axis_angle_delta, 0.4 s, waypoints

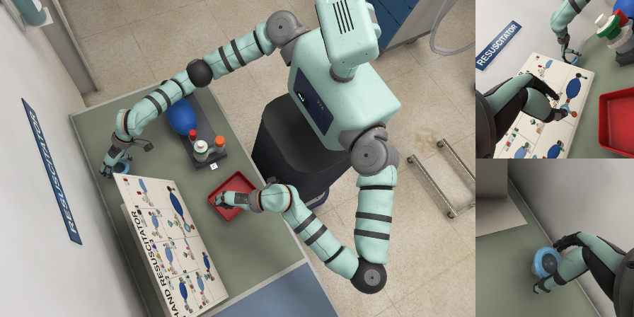R 696 -161 54, 0 0 -100, 97 25 0, 77, tips 12 -5 104, 20 84 105, 6 84 105. L 464 127 137, 40 -11 -91, -74 55 -39, 13, tips 13 -22 105, 13 -57 105, 6 -37 62. Base. Camera 626 348 1156, -25 -30 -92, -88 47 8

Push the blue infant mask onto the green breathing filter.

right position: 0.1 -0.1 -0.3; rotation: -0.04 -0.21 -0.98 0.6; gripper: 7.5; thumb: 0.0 0.3 0.0; index: 0.0 -0.3 0.0; middle: 0.0 -0.2 0.0
left position: 0.0 0.0 0.0; gripper: 1.3; thumb: 0.0 0.0 0.0; index: 0.0 0.0 0.0; middle: 0.0 0.0 -0.1
base: 0.0 0.0 0.0
